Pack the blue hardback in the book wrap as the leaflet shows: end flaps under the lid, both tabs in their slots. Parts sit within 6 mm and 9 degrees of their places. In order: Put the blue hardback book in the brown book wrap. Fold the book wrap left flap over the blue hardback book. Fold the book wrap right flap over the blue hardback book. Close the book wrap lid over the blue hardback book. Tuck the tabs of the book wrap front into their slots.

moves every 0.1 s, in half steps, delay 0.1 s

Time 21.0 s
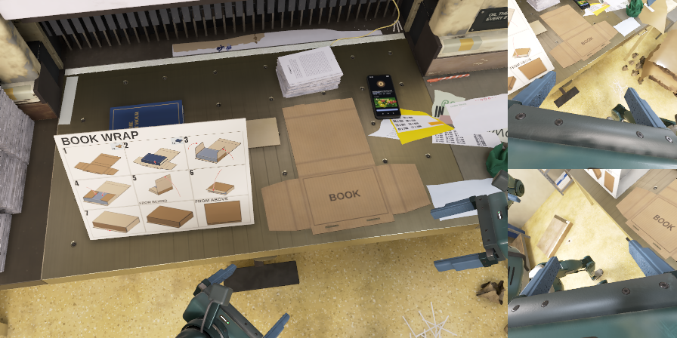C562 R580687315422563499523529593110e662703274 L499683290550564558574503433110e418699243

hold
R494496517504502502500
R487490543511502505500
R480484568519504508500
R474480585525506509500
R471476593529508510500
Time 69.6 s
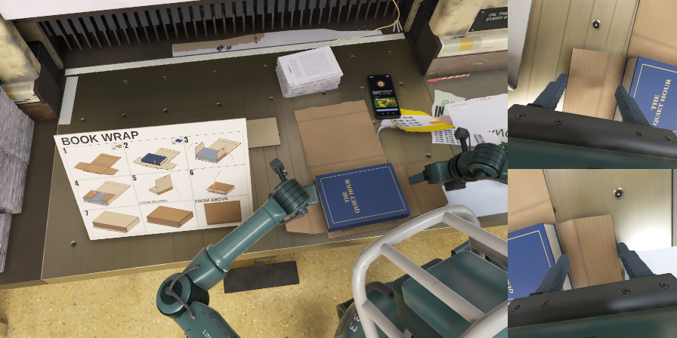C562 R608749376477594527597519518077e684698321 L522751361511593536597482516077e461718294

R476462495510496529500 L527464500527508477500
R469450491507490535500 L534454499529512472500
R463452489503488535500 L538454499523516471500
R458456491498488530500e498518490 L538456503516516477500
R449462491496488522500e495506520 L547460503511516483500
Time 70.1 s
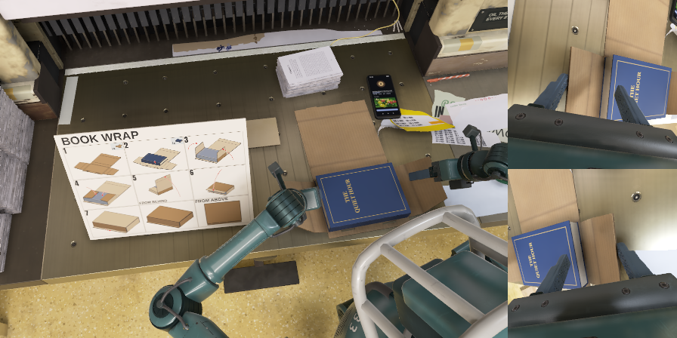C562 R603740375457585530590537524076e685702313 L527742361528582550594465505076e457720288

R443476490493488514500e490488544 L556472505505516489500
R438490485494486508497 L557484506500518496500
R438502485497488505500 L561496507496518498500
R441514489497494505493 L562502506495518502511
R451526492496496507500 L562510501499518506500
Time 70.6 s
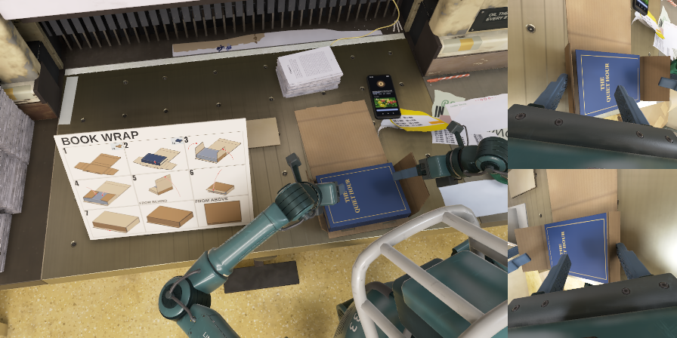C562 R588735372444580521582548532073e683699323 L541736363542578547590458490076e462720294

R461534492496496509497 L557516497505516513518
R478530496494498508500 L553516488513506520500
R491526500491498505500 L547516481516494521507
R497518501492500503500 L548518475516484521500
R499514502495500502500 L542520474517478520503
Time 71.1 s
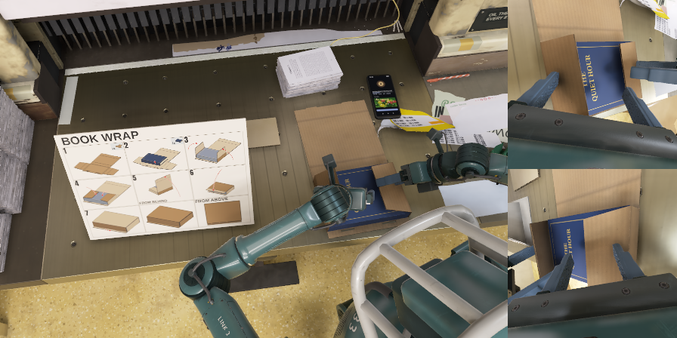C562 R580741371440578516578554532063e681694330 L556739361534580549594473480104e472718303

L536520477516474517500
R500510500 L531520482514472516503
L528520485512470517500e566480532
L523522489513468515500e565460536
L516530494514470513500e559462529
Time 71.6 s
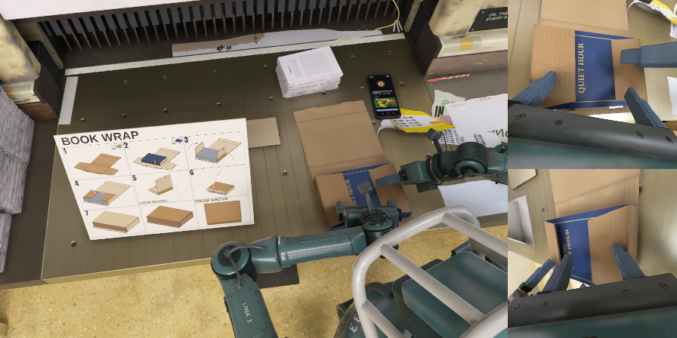C562 R580742371440578514578554531063e680694331 L565744355505575566600493500110e488716311

L512536499510476512500e551478518
L506524501505486504500e531490509
hold
hold
hold
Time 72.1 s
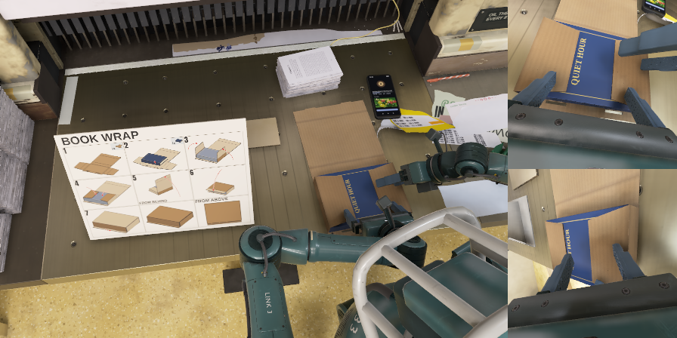C562 R580742371439578515578554531063e680694331 L568747354488568572599500517110e500709316

R501494521499488497504
R503478539504476493508
R501476558509470491500 L496520503494500499500
R498480555507466490504
R497486552508466488500
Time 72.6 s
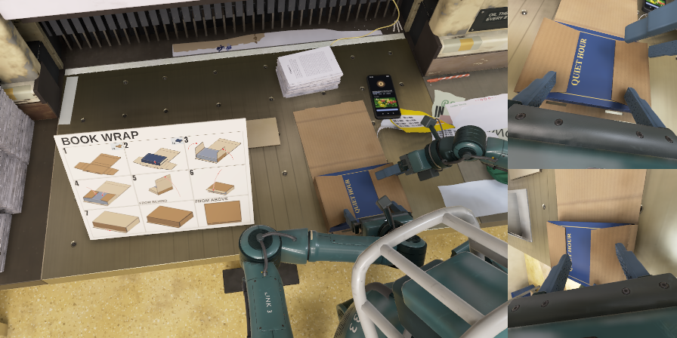C562 R580739377442581508575550544071e677691337 L568747354487568572599500517110e500709316

R495492551510466489503
R494498553510466489500
R492502552508466488504
R492504552508466488500
R492506552508466488504e453468542
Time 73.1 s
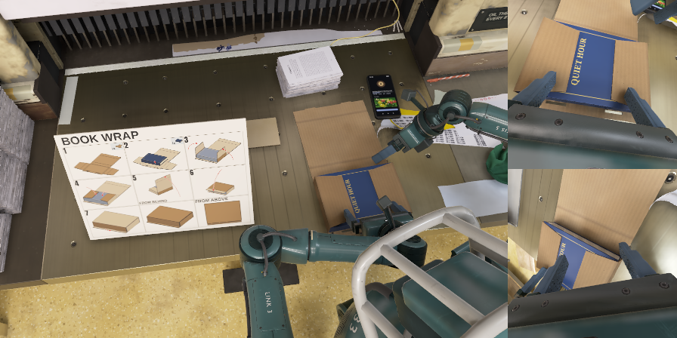C562 R578736391450586497561538569082e667683350 L568747354487568572599500517110e500709316

R491508551510466489500
R490510553510468489504
R491512551508468488500
R490512553508466488503
R488514552507466490500
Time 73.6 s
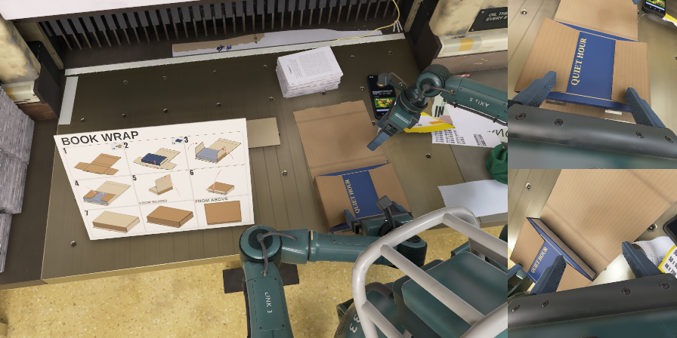C562 R576738404462592490540526588090e653677362 L568747354487568572598500517110e500709316

R488516552510466489504
R490516553510466489500
R488516552510466489504
R487520554508466488500
R487522554508466488504
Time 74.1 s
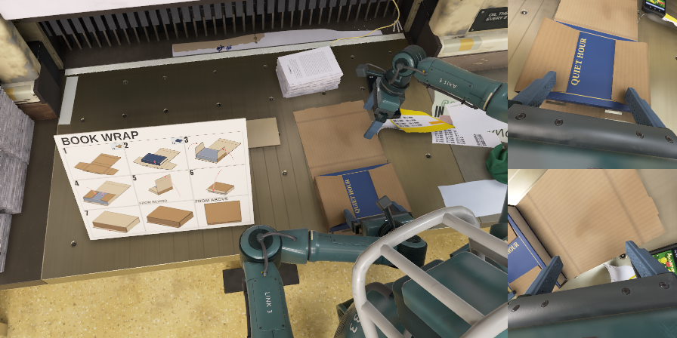C562 R573741418475596487511516598101e635677370 L568747354487568572598500517110e500709316

R485524553510466489500
R485530553510468489503
R485546548507470490500
R486558542506474492500
R492556525505484494500
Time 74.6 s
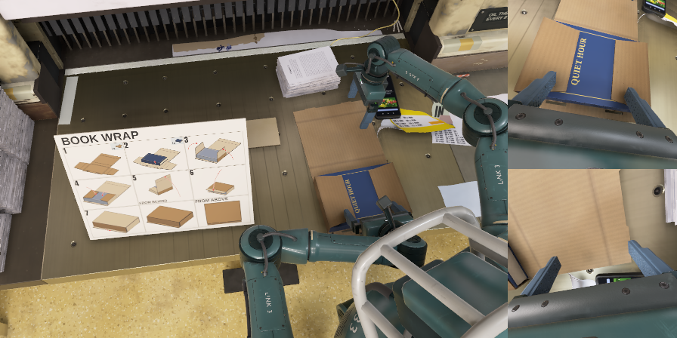C562 R569749432489599489482509598108e613684375 L568747354487568572599500517110e500709316

R497542510
R503522504
hold
hold
hold
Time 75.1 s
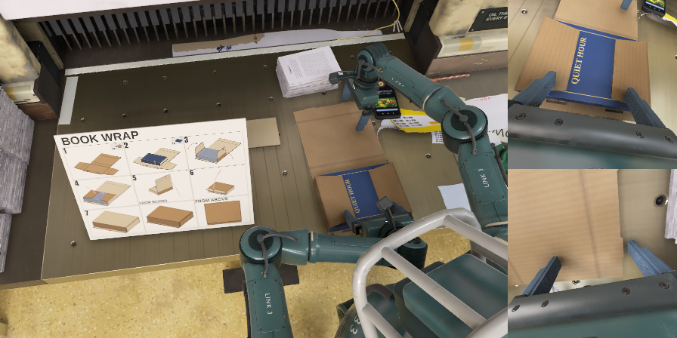C562 R568756435492599492475506597107e607689375 L568747354488568572599500517110e500709316

R503512495499500488500
R503506488502500479500
R505504485500500478500
R505502485499502484500
R503502490498502490500
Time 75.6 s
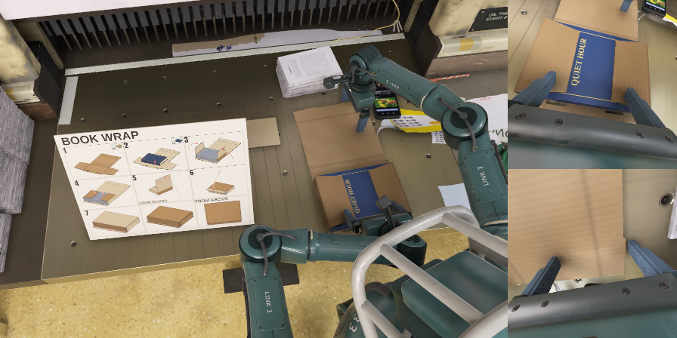C562 R568756433503600495476506597109e607686375 L568747354487568572598500517110e500709316

hold
R503500495
R503496495495500502500
R503488495494500508500
R501482494492502516500
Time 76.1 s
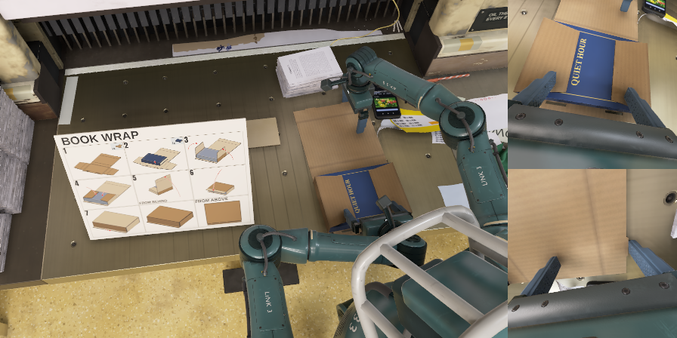C562 R568756433506600495477506597109e606685375 L568747354487568572599500517110e500709316

R502472492489504523500
R502464492486504529500
R503456490482504531500
R501456489481504529500
R502472492487504518500
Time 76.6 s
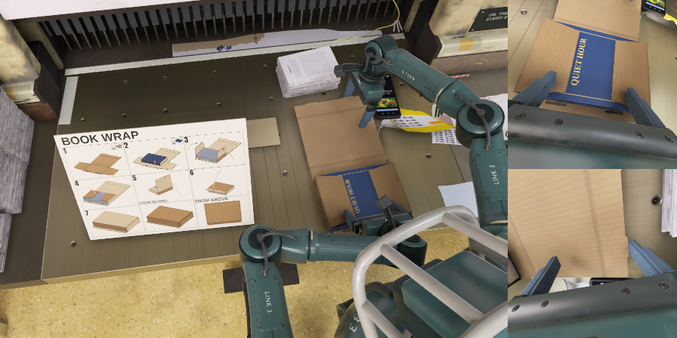C562 R568747432484598487478509597109e614684375 L568747354488568572599500517110e500709316

hold
R502500496496500500500
hold
hold
hold
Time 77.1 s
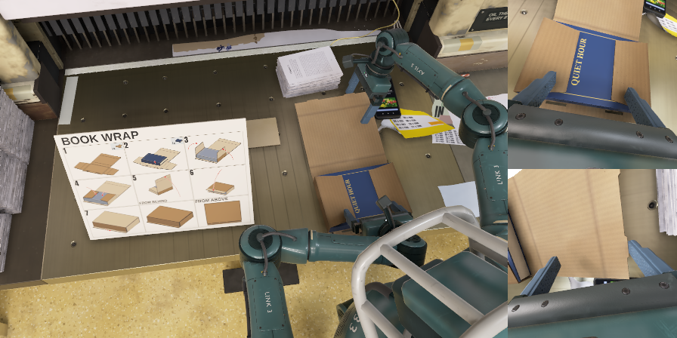C562 R568743432476595482478512597109e615684375 L568747354488568572599500517110e500709316

R502472487490502511500e514486498
R503440479483504521500
R506420470482504523500
R507416463481504520500
R508414453483502516500
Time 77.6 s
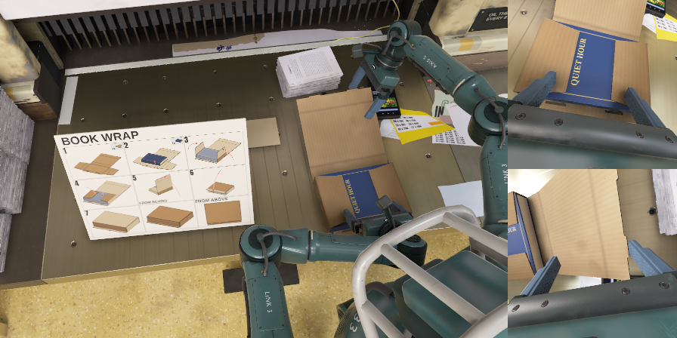C562 R569733428464590476478517596109e621681374 L568747354488568572599500517110e500709316

R509414444485502513500
R514416435486500511500
R517422428488498510500
R522434419489492508500e565478472
R528448416488486505500
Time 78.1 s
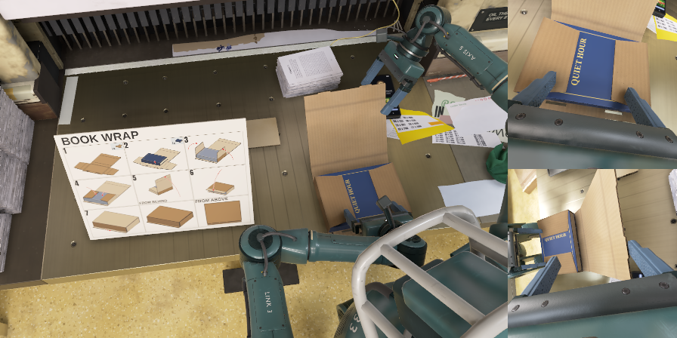C562 R572710413454582466476525594108e637674369 L568747354488568572599500517110e500709316

R530464421490482502500
R527478435493482501500
R516490463496488500500
R506498487
R500500500
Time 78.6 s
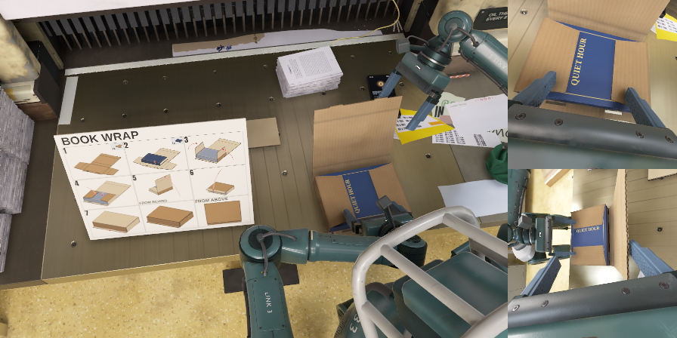C562 R578701394457579456464530588108e649673363 L568747354488568572599500517110e500709316

hold
hold
hold
R498502504
hold
hold
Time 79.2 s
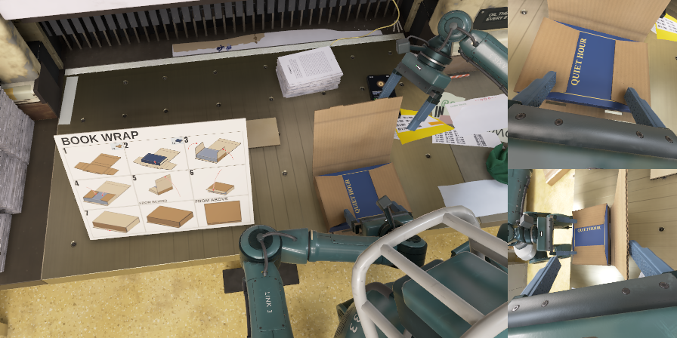C562 R578701394457578455463530588108e649673363 L568747354488568572599500517110e500709316

R499502502
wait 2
R503504475496498498500
R507506445492496498500
R509506418488492497500
R511508401487490494500
R506522396485490490500e533512478
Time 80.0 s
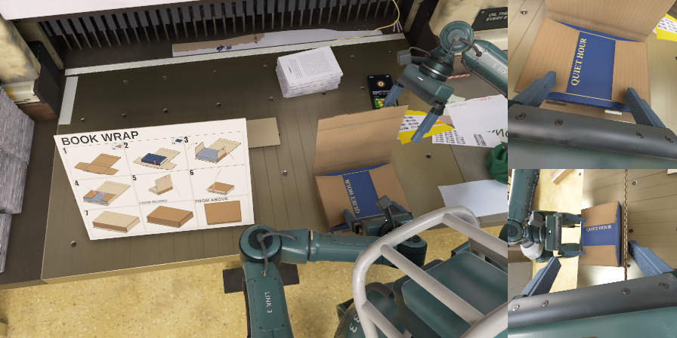C562 R579702384460577451461535586108e654674360 L568747354488568572599500517110e500709316

R504540402483490489500e524508483
R512560417478486491500
R520574436474484494500
R518584473476486495500
R503586508482490496500
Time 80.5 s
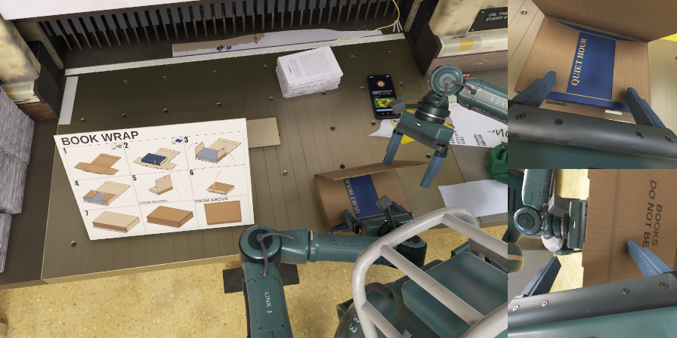C562 R582714360472570434456551574108e660679356 L568747354488568572599500517110e500709316

R466568528496500498500
R436548535513508500500
R429540545522512500500
R438542559521512499500e450492529
R451542568516508499500e446494529
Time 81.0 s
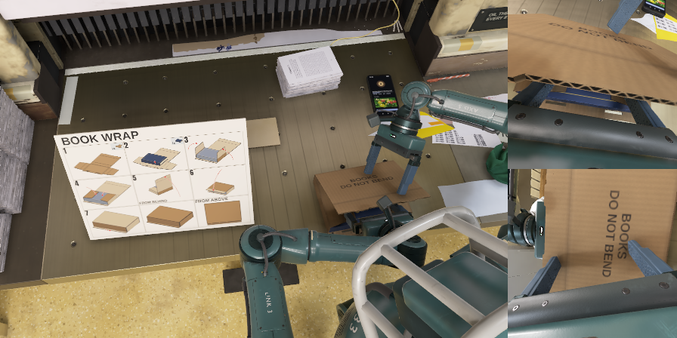C562 R572730366473571435457551575108e651681364 L568747354487568572599500517110e500709316

R459542567511504496500
R466542548499498493500
R470536525490494493500
R480520495482492496500
R490500475479490497500 L496518500
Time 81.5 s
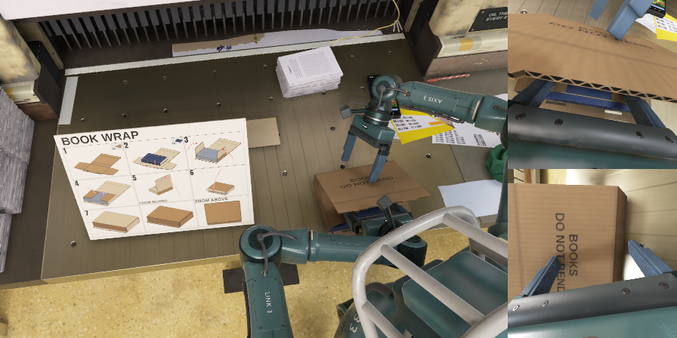C562 R561740379476574438460551576108e634683371 L568747354487568572599500517110e500709316

R496494476486494497500 L499506493489498499500e496490503
R498496486 L502492483481498497500e501470507
R502498492 L504490473473498496500e500460509
R502500496504500502500 L504494460466498492500e497470505
R499506497508502502500 L503500448461498492500e494476504
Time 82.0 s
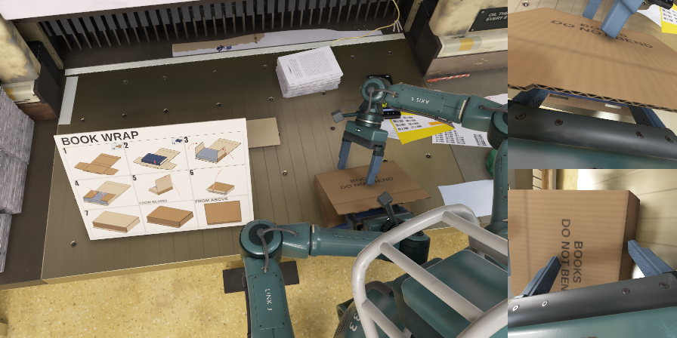C562 R560740375480568429458559569108e630684373 L569746351488576564598500519110e500704317

R497510496510504503500 L499500444461500492500e484480501
R498514495513506502500 L493498441463502493500e480484499
R498518495515508501500 L488494438465506494500e474478498
R498524495517510502500 L479490438468512498500e468464498
R498528495521510502500 L468486447470518501500e461468494
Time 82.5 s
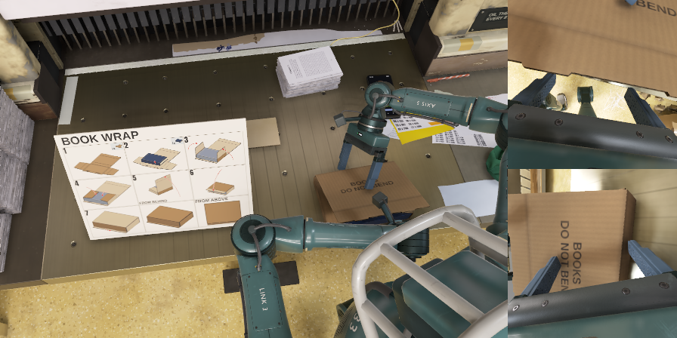C562 R560742374477574436460552575108e634683371 L568745336494594535599500517110e496698318

R498528495525510499500 L457474466480526504500e450478489
R496526494523510498500 L449464486490532506500e449476486
R497520496514508498500 L449474513501534507500
R498514499508504497500 L456490534511534505500
R500508500 L462498550516532503500
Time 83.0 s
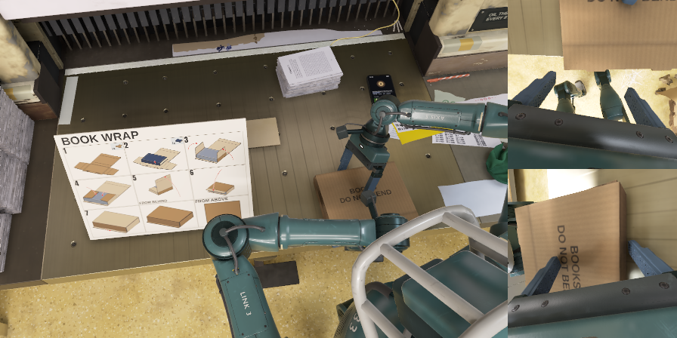C562 R559749373473584452467538586108e640682369 L556738329497597522600505492110e483691315

R500506500503502499500 L470500557518528500500
L482502538512516499500
L494502513
L501500503502500501500
L502500501
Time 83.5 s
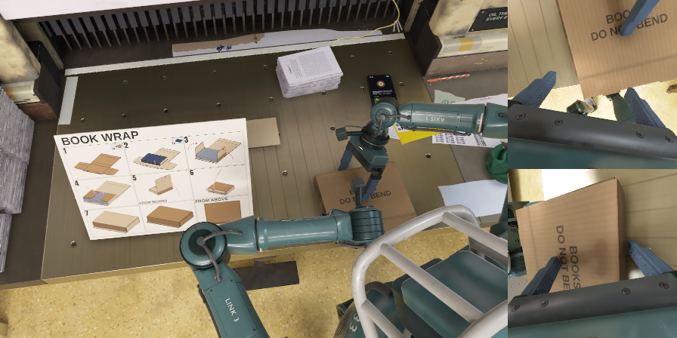C562 R560750373474585454468537587108e640682369 L550738339501594533596508473110e475690311

L500504500
L500524500505500498500
L499546502509500495500
R498502499 L499552502508500497500
L498548504
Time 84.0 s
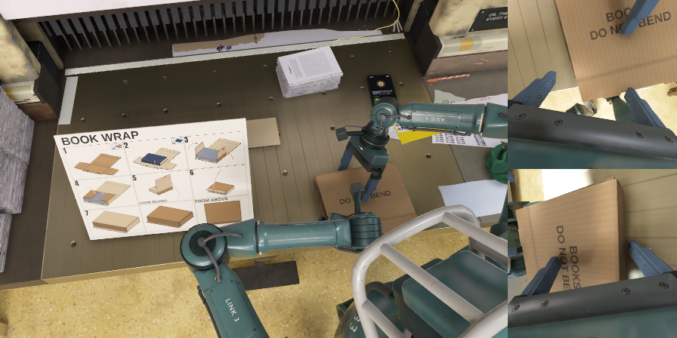C562 R560750373474585454469537587108e640682369 L550743339502593537596508474110e474693310

R501500498 L498542508
R501500498 L497538512
L496536513
R500500500 L495534515
R501500498 L496526518498498504500
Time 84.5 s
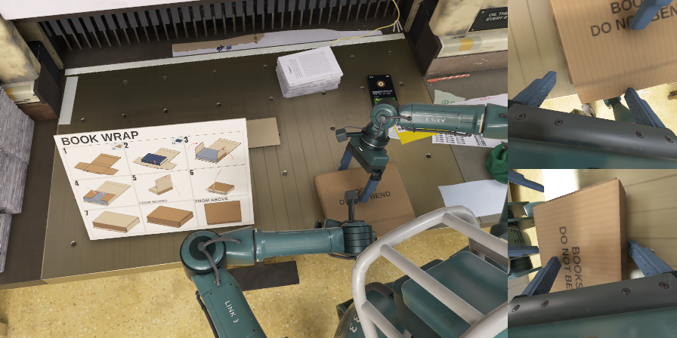C562 R559750372473585455469537588108e640682369 L550752341504592539596507473110e473698309

R502500496498498499500 L493516523
R502500496496498498500 L493506528
R501498494494498499500 L492500530
R501498489494496499500 L490496533
R502498483492494498500 L489492537
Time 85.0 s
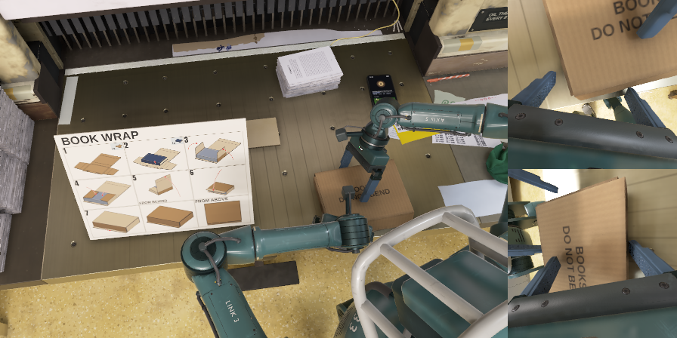C562 R560749373474585454469538587110e640682369 L549755345505593537596506472110e473699309

R501498480
L493496519
hold
R502498483 L491496518
R502498483494496499500
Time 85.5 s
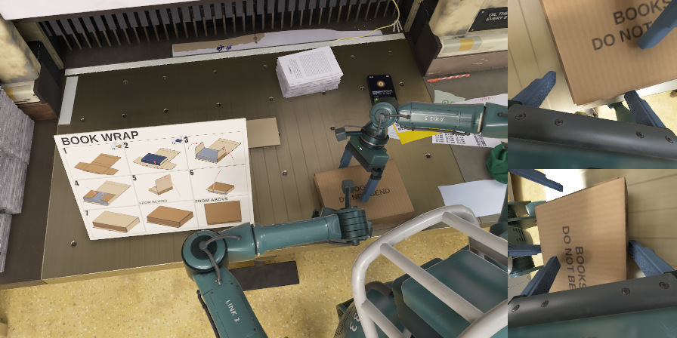C562 R559749372474585453468538587110e639682369 L549755347505593536595507470110e473698310

R503502484500498500500 L491500513
R503508486508502502500 L493502510
R506512487514504503500 L493506505
R507514490518506504500e524490487 L494508504
R506520492516504503500e520494490 L496508505
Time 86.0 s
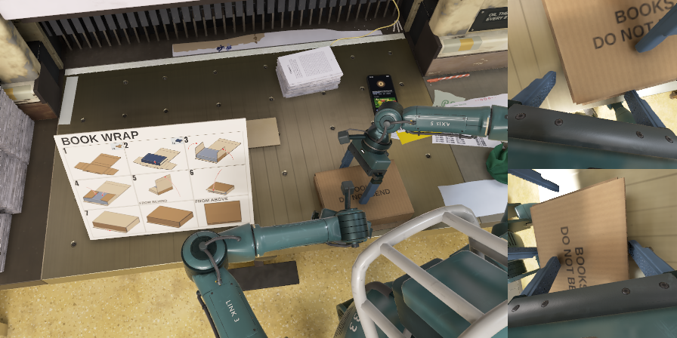C562 R560750372471588463471529591109e642681368 L549755347504593537596507471110e473699309

R506524492513504502500 L497506505
R505528494509502500500 L508498497
R505528494 L519492489
L531488491
L535490497
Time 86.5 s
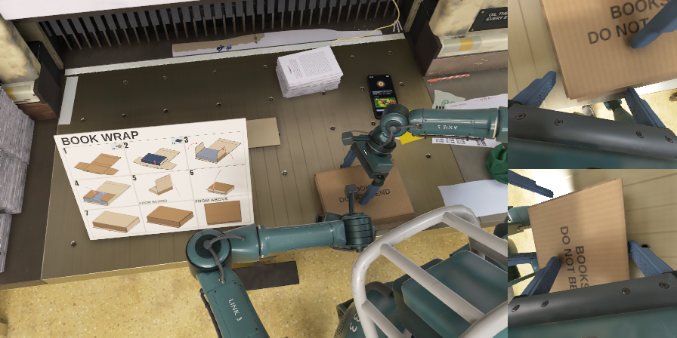C562 R560749372468589468474524593108e645680366 L552755345503592538596508474110e475699310

L521494502
R503526495 L513496500
hold
hold
hold
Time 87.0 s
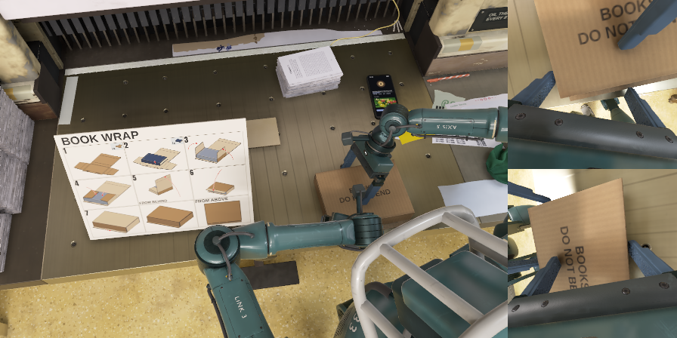C562 R560749372469589467473525593108e645680367 L554754345501593538597509476110e479699312

hold
R505504504 L496488489
R507478512 L485478477
R512446521 L468464473
R517426520 L464450478
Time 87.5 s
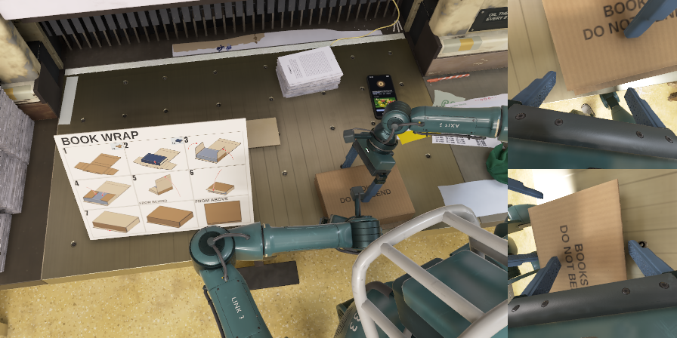C562 R561746374469590469473523594108e646679366 L552751342502592538596508474110e477698311

R527420518 L463434484
R535422515 L467428490
R535432510e528482478 L473432496
R530448506 L480444499e484464488
R517472502 L489468499e492472494
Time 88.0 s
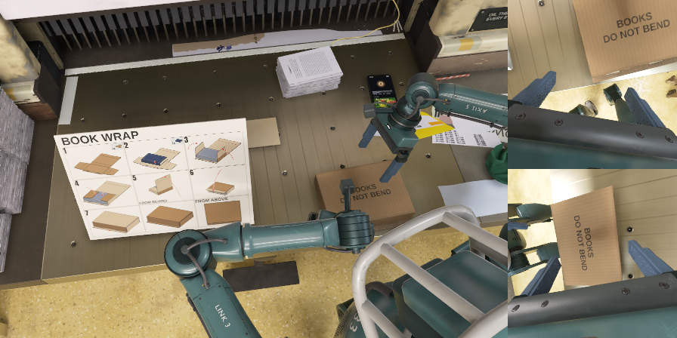C562 R569726377468590471473521594108e653675361 L544734339503592538596508474110e468689307

L496490500e495492497
R500502500 Le498500499
hold
hold
hold
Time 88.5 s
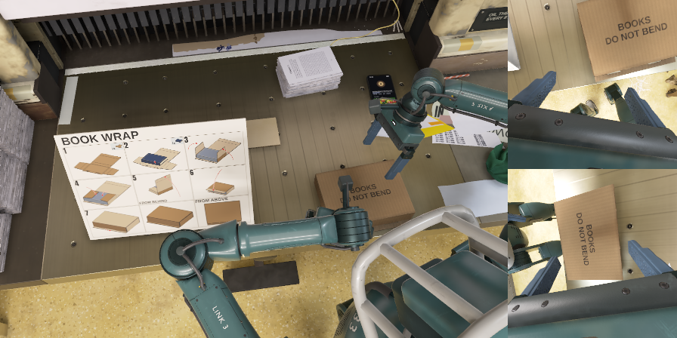C562 R571724377469590470473522594108e655674360 L542731339503592538596508474110e467686306

hold
R500500500
R501500498
hold
hold
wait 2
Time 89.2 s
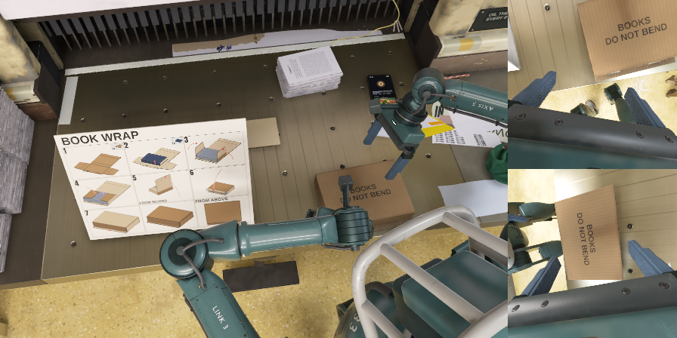C562 R571724377469590470473522594108e655674360 L542731339502592538596508474110e467686306

hold
hold
hold
hold
hold
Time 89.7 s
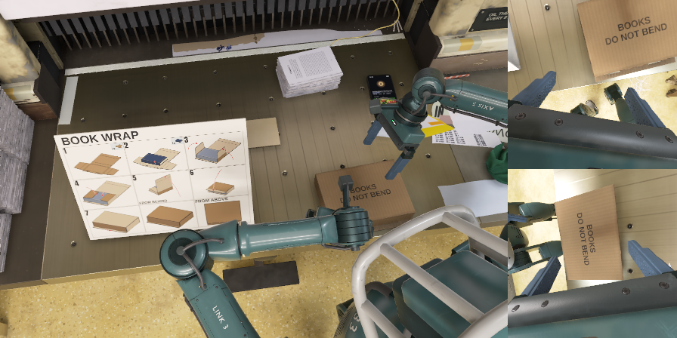C562 R571724377469590470473522594108e655674360 L542731339502592538596508474110e467686306

done
